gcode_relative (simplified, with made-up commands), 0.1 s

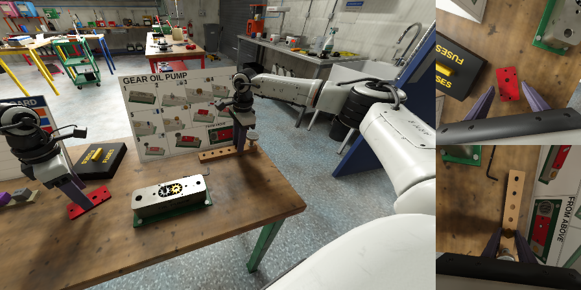R 547 -346 37, 0 0 -100, 98 -19 0, 37. L 568 185 41, 0 0 -100, -96 -29 0, 76. Base. Camera 145 -40 463, 67 -36 -65, -47 -88 0

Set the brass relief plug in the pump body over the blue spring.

T1 G91 G1 X0.0 Y0.0 Z0.0 A0.0 B0.0 C0.0 S0.1
